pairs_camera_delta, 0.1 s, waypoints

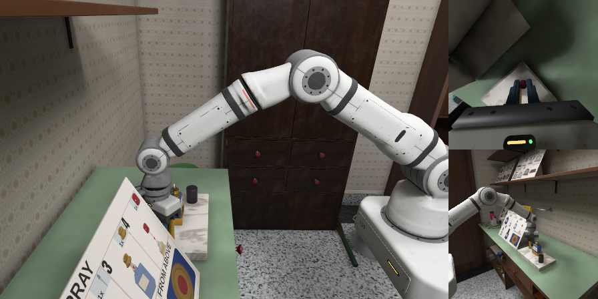R -165 217 767, -4 91 41, -83 -26 50, 14. Camera 573, 4 -91 -41

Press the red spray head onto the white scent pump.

position x=+1 y=-21 z=+0 rotation rx=-0.4 ry=+5.0 rz=+2.3 grip=-14
